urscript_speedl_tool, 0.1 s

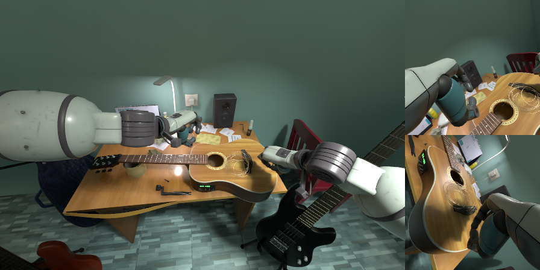R 288 502 389, 23 92 31, -65 -9 75, 0, tips 24 47 133, 27 68 135, 9 55 85. L -27 376 436, 32 91 27, -38 38 -84, 5, tips 24 -40 133, 27 -76 135, 8 -54 93. Base. Head -6 40. Camera 636, 0 64 76, 100 0 0

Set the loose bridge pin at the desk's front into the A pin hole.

speedl(in_tool([-0.001, 0.033, -0.011, -0.14, 0.45, 0.48]), a=5) # right
rq_move(255) # right
set_thumb([0.000, 0.000, 0.000]) # right
set_index([0.000, 0.000, 0.000]) # right
set_middle([0.000, 0.000, 0.000]) # right
speedl(in_tool([0.000, 0.000, 0.000, 0.00, 0.00, 0.00]), a=5) # left
rq_move(246) # left
set_thumb([0.000, 0.000, 0.000]) # left
set_index([0.000, 0.000, 0.000]) # left
set_middle([0.000, 0.000, 0.000]) # left
set_base([0.000, 0.000, 0.00])
set_head([0.00, 0.00])
